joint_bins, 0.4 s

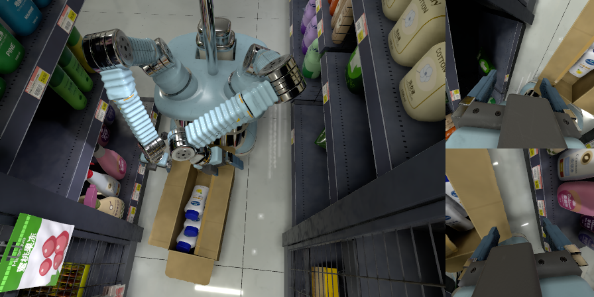R joints -23 38 -19 126 -43 30 53, 421 -191 303, -1 -20 -98, -9 -98 20, 94. L joints -4 44 37 101 -59 97 73, 466 111 473, -2 56 -83, 10 -82 -56, 94. Torso joints 100. Camera 758 152 1312, -40 -7 -92, -10 99 -3

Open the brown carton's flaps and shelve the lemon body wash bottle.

128 72 129 155 132 153 108 255 109 181 113 93 104 132 127 255 128
